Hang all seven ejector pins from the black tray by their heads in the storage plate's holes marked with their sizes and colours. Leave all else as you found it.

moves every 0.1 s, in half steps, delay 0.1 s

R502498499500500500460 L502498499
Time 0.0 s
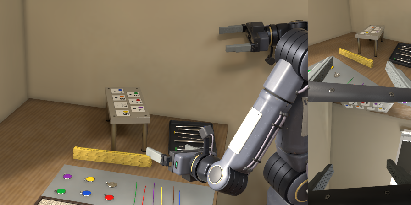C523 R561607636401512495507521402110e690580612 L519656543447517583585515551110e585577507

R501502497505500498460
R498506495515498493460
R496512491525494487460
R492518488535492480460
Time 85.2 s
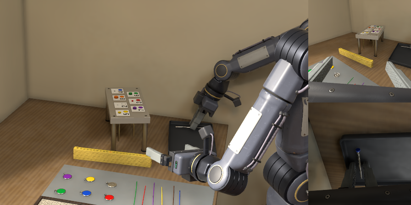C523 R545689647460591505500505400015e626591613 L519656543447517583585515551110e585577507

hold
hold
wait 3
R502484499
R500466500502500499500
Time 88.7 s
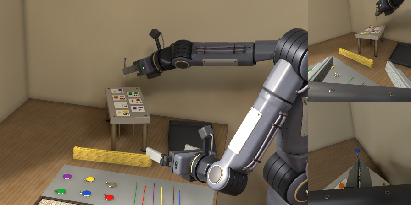C523 R484643650424544548554500584003e605607603 L519656543447517583584515551110e585577507

R493508499
hold
hold
hold
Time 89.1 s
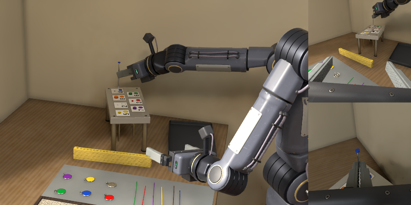C523 R481645649424544548554500584003e602611603 L519656543447517583585515551110e585577507

hold
R494496505
R487496510
R487502510
R493502508503500501500
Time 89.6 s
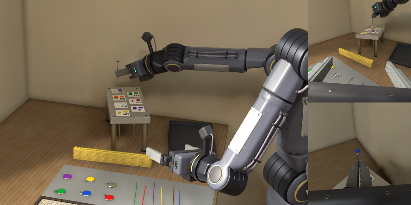C523 R479645650424544548554500584003e600613605 L519656543447517583585515551110e585577507

R497500503
hold
hold
hold
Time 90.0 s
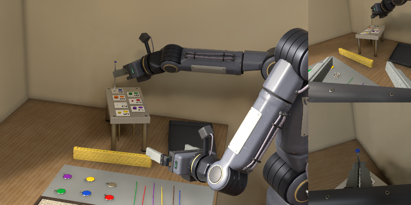C523 R478646651424543549554500584003e599616606 L519656543447517583585515551110e585577507

R504498498
R504502498
R504504498
R503504501
R503502501
R503500501
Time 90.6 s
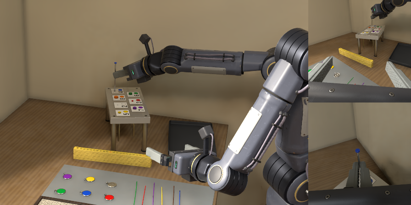C523 R478646651424543549554499584003e599616605 L519656543447517583585515551110e585577507

hold
R502498499
R504498498
hold
R504498500
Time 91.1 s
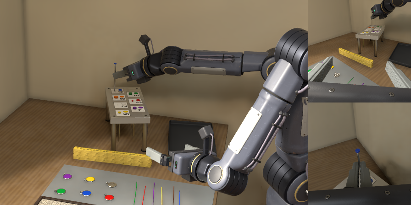C523 R478647651424543549554500584003e599616605 L519656543447517583585515551110e585577507

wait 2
R503500501
R503504501
R502506499
R502508499
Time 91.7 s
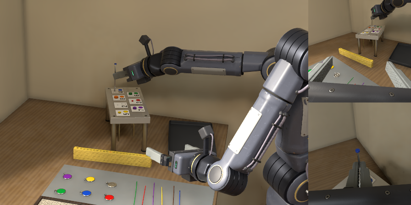C523 R478648651424543549554500584003e599616605 L519656543447517583585515551110e585577507

R502508499
R504508498
R504510498
R504510500
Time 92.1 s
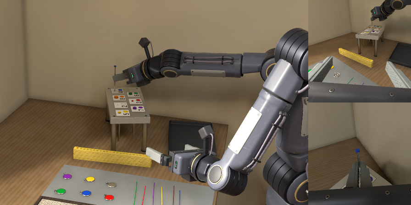C523 R478650651424543549554499584003e599616605 L519656543447517583585515551110e585577507

R503510501
R503510501
R502510499
R504508498
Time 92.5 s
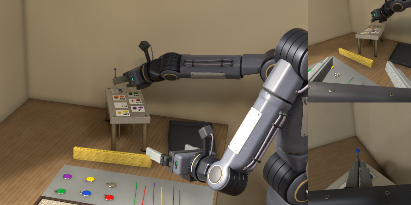C523 R478652651424543549554499584003e598617604 L519656543447517583585515551110e585577507

R504510498
R502510499
R503510501
R503508501
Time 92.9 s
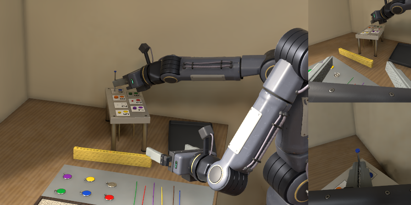C523 R478654651424543549554499584003e598617604 L519656543447517583585515551110e585577507

R503508501
R502508499
R502510499
R504508498
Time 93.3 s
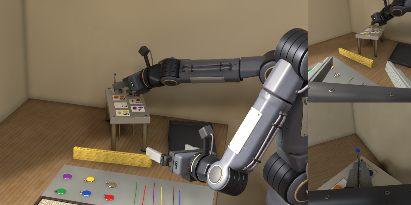C523 R478656651424543549554500584003e598618603 L519656543447517583585515551110e585577507

hold
R502498499
hold
hold
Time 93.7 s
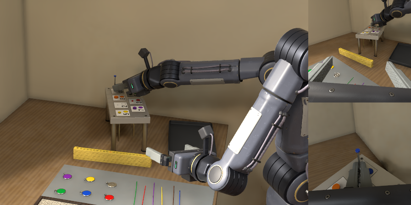C523 R478658651424543549554499584003e597618603 L519656543447517583585515551110e585577507

R502496499498498501510
hold
hold
hold
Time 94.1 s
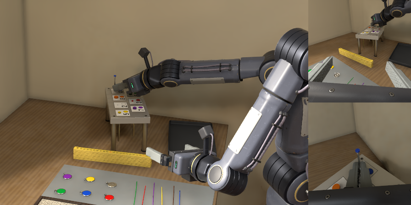C523 R478658651424543548553500585003e598618604 L519656543447517583585515551110e585577507

hold
hold
hold
hold
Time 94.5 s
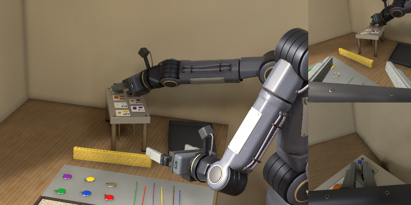C523 R478658651423543548553500585013e597618604 L519656543447517583585515551110e585577507

hold
R504498500
R508494499
R515484493
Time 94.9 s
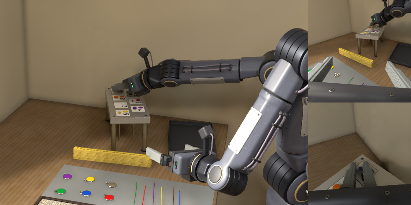C523 R478658651424543548553500585013e598618604 L519656543447517583585515551110e585577507

R524472485500500500540
R534466478500500500540
R545458473498502496540e537444485
R557454466496500491540e549438496
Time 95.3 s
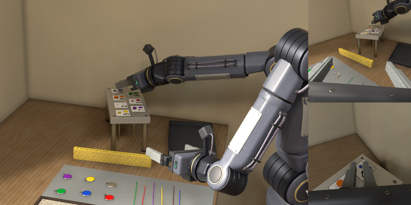C523 R481654649423543548553500585013e601611601 L519656543447517583585515551110e585577507

R562454461490500483540
R563460461484500474540
R559464465481500471537
R552472470481500471500
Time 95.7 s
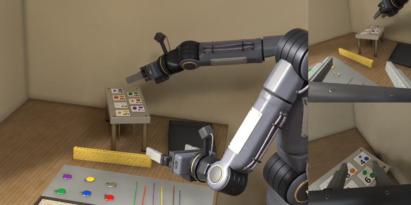C523 R493645642428552546553500585050e612599602 L519656543447517583585515551110e585577508

R540480476486500478500
R528486483492500486500
R518492492496500491500
R511496495
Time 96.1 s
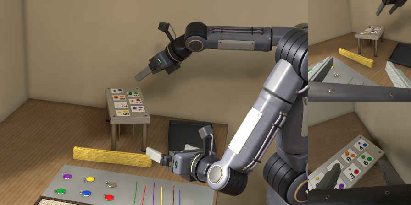C523 R502640636438568539553500585080e616596605 L519656543447517583585515551110e585577507

hold
R502498499
hold
R503498501
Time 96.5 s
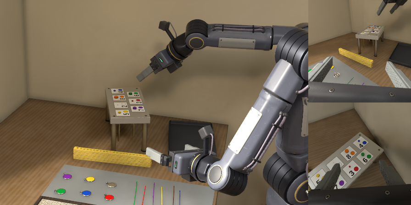C523 R504639635440571538553499585080e617596605 L519656543447517583585515551110e585577507

hold
hold
R503498501
R503498503
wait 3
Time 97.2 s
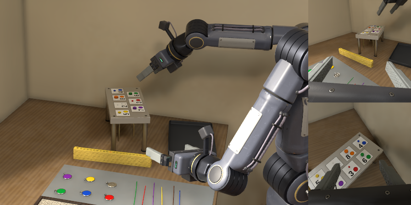C523 R504639635440571538553499585080e617596605 L519656543447517583585515551110e585577507

hold
hold
hold
hold
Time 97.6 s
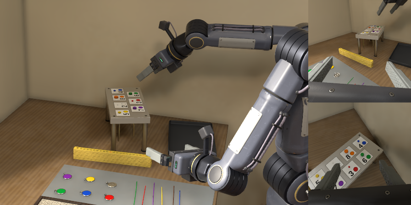C523 R504639635440571538553499585080e617596605 L519656543447517583585515551110e585577507

hold
hold
hold
hold
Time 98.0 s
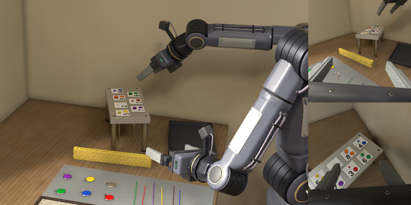C523 R504639635440571538553499585080e617596605 L519656543447517583585515551110e585577507

done
